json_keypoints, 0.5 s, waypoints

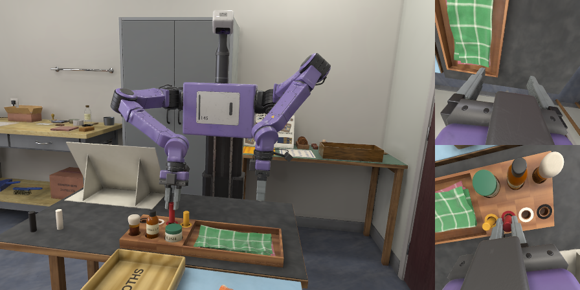R 536 -77 99, 28 0 -96, 2 -100 0, 19. L 453 229 152, 0 0 -100, -100 -3 1, 94. Base. Camera 1502 260 533, -96 -18 -20, -19 98 3
{"right": {"points": [502.6, -77.3, 214.1, 535.2, -57.4, 98.7, 536.2, -96.7, 98.9]}, "left": {"points": [453.4, 229.2, 272.1, 396.0, 227.3, 152.4, 509.6, 230.6, 151.8]}, "base": [0.0, 0.0, 0.000]}

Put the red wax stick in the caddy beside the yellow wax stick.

{"right": {"points": [501.4, -78.5, 184.5, 534.4, -66.9, 69.3, 535.1, -87.2, 69.2]}, "left": {"points": [453.3, 229.5, 272.3, 395.9, 227.5, 152.6, 509.5, 230.9, 152.0]}}
